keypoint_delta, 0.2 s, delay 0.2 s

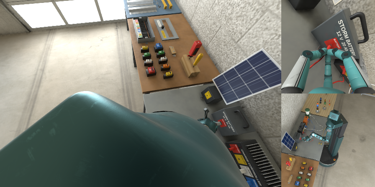R 462 658 107, 86 47 17, 40 -44 -81, 0, tips 0 -10 152, 4 2 149, -9 5 152. Base. Head 41 64. Camera 720, 0 90 44, 100 0 0

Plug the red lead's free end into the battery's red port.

R504500501502498496498502504t500508496i494496496m510494494 B500500500
